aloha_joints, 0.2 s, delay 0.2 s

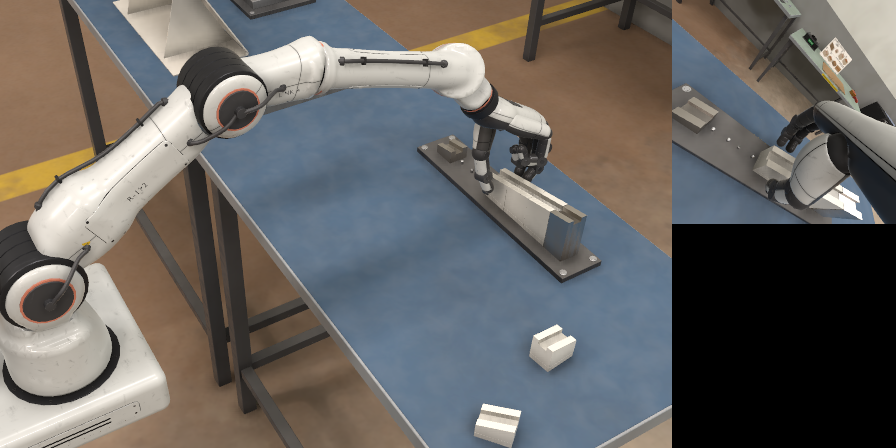R joints -1 51 57 -24 41 -3, 898 -7 64, 0 -14 -99, 100 -2 0, 60, tips 21 25 176, 33 107 178, 9 107 178, -14 57 92, -31 56 83. Torso joints 537. Base. Camera -10 -939 1050, 38 65 -66, 86 -51 0
[-0.015, 0.894, 0.995, -0.422, 0.715, -0.045, 0.44, 0.021, 0.025, 0.176, 0.033, 0.107, 0.178, 0.009, 0.107, 0.178, -0.014, 0.057, 0.092, -0.031, 0.056, 0.083, 0.537, 0.000, 0.000, 0.000]

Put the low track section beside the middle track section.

[0.008, 0.802, 1.013, -0.552, 0.842, 0.084, 0.44, 0.021, 0.025, 0.177, 0.033, 0.107, 0.178, 0.009, 0.107, 0.178, -0.014, 0.057, 0.094, -0.030, 0.056, 0.084, 0.537, 0.000, 0.000, 0.000]
